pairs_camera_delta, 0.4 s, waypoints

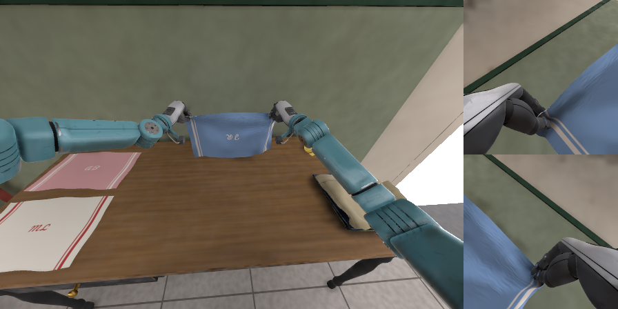R 172 -159 651, -20 2 98, -17 -99 -2, 0, tips 11 47 123, 22 49 125, 5 56 126. L -184 -158 649, 19 2 98, -16 99 1, 0, tips 15 -39 125, 22 -51 126, 5 -47 125. Base. Head 0 40. Camera 1388, 0 -77 -64

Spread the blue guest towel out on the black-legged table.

R: position x=+0 y=-1 z=-1 rotation rx=+0.0 ry=+0.2 rz=+0.0 thumb thumb_x=+8 thumb_y=+33 thumb_z=-19 index index_x=-4 index_y=-25 index_z=-14 middle middle_x=+0 middle_y=-13 middle_z=-7 | L: position x=-3 y=+1 z=+0 rotation rx=+0.0 ry=+0.0 rz=-0.1 thumb thumb_x=+5 thumb_y=-40 thumb_z=-23 index index_x=-4 index_y=+28 index_z=-15 middle middle_x=+0 middle_y=+12 middle_z=-7 | base forward=-19 left=+101 turn_left=-7.3
